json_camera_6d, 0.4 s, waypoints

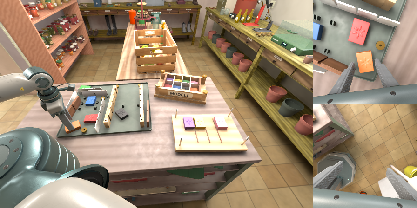R 527 267 292, 0 71 70, 83 40 -40, 128. L -423 93 675, -1 71 70, 52 60 -60, 58. Base. Head 34 45. Camera 1427, 0 -71 -70
{"right": {"position": [0.527, 0.267, 0.292], "rotation": [0.564, -0.580, 0.587, 0.826, 0.397, -0.401], "gripper": 0.128}, "left": {"position": [-0.423, 0.093, 0.675], "rotation": [0.853, -0.364, 0.374, 0.522, 0.603, -0.604], "gripper": 0.058}, "base": [0.000, 0.000, 0.000], "head": [0.599, 0.780]}

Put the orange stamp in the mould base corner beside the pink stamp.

{"right": {"position": [0.527, 0.267, 0.291], "rotation": [0.564, -0.581, 0.586, 0.826, 0.398, -0.400], "gripper": 0.128}, "left": {"position": [-0.422, 0.111, 0.692], "rotation": [0.853, -0.364, 0.374, 0.522, 0.603, -0.604], "gripper": 0.058}, "base": [0.000, 0.000, 0.000], "head": [0.599, 0.780]}
